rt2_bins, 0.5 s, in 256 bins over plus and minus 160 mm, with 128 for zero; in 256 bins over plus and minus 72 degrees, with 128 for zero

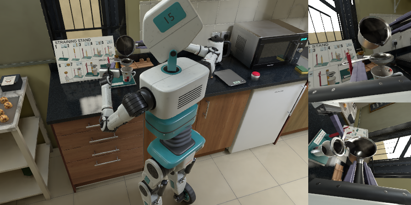R 615 -220 1184, 89 34 -30, 39 -22 90, 26. L 672 -47 1073, 71 -70 -2, -70 -71 0, 0. Base. Camera -581 708 1850, 58 -53 -62, -66 -75 3

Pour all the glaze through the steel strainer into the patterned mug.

0 128 129 128 127 128 128 253 128 127 129 124 123 128 255 128 128 128
